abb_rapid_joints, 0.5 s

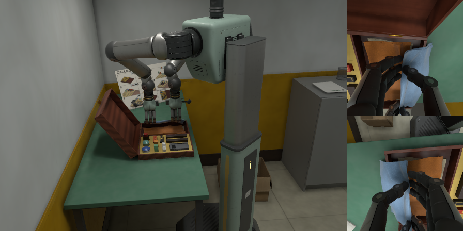R joints 77 9 -117 104 -67 -23 46, 371 -27 77, 6 -4 -100, -75 66 -7, 0, tips 0 -1 141, 23 15 147, 0 14 148, -23 15 147. L joints 85 19 -125 96 -51 -11 -56, 471 89 76, 5 -4 -100, 75 -66 6, 0, tips 0 3 143, 23 -14 147, 0 -12 150, -23 -14 147. Torso joints 889. Base. Camera -781 1117 858, 65 -63 -42, -71 -70 -4
T_ROB_R: MoveAbsJ [76.6,9.2,-117.2,103.6,-67.1,-22.8,45.7], vmax, fine, tool0;
T_ROB_R: g_MoveTo 0.0;
T_ROB_R: Set_thumb [0.0,-1.0,141.3];
T_ROB_R: Set_index [23.0,14.7,146.9];
T_ROB_R: Set_middle [0.0,13.8,148.2];
T_ROB_R: Set_ring [-23.0,14.8,146.8];
T_ROB_L: MoveAbsJ [84.7,18.8,-125.0,95.8,-50.8,-10.6,-56.2], vmax, fine, tool0;
T_ROB_L: g_MoveTo 0.0;
T_ROB_L: Set_thumb [0.0,2.6,143.0];
T_ROB_L: Set_index [23.0,-14.5,146.6];
T_ROB_L: Set_middle [0.0,-11.6,149.8];
T_ROB_L: Set_ring [-23.0,-14.4,146.7];
Set_torso [889.1];
Set_base [0.0,0.0,0.0];

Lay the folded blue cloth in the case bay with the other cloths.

T_ROB_R: MoveAbsJ [74.1,0.7,-119.3,101.8,-70.6,-26.3,54.5], vmax, fine, tool0;
T_ROB_R: Set_thumb [0.0,10.3,134.5];
T_ROB_R: Set_index [23.0,14.9,147.3];
T_ROB_R: Set_middle [0.0,-2.6,141.6];
T_ROB_R: Set_ring [-23.0,14.5,147.2];
T_ROB_L: MoveAbsJ [81.2,27.0,-124.5,103.3,-47.0,-19.6,-60.0], vmax, fine, tool0;
T_ROB_L: Set_thumb [0.0,-13.8,132.9];
T_ROB_L: Set_index [23.0,-14.8,146.7];
T_ROB_L: Set_middle [0.0,9.4,141.0];
T_ROB_L: Set_ring [-23.0,-15.0,147.0];
